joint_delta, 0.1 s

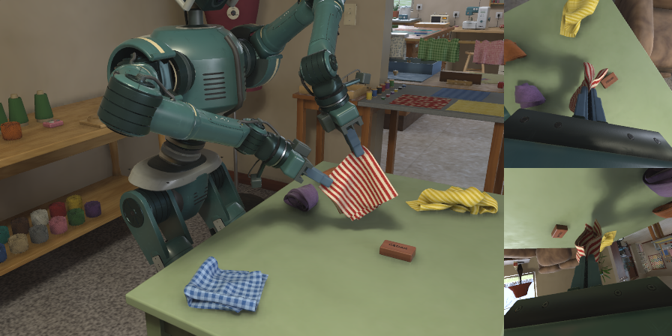R joints 97 49 -121 133 13 -37 83, 427 -55 953, 58 60 -56, -71 70 2, 3. L joints 126 -8 -125 86 -70 75 125, 476 -5 1018, 32 34 -89, 71 -71 -1, 4. Torso joints 395. Base. Camera 849 -977 1362, -52 78 -35, 83 55 -2

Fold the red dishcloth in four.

R500500500500500500500540 L500500500500500501501496 B500500500
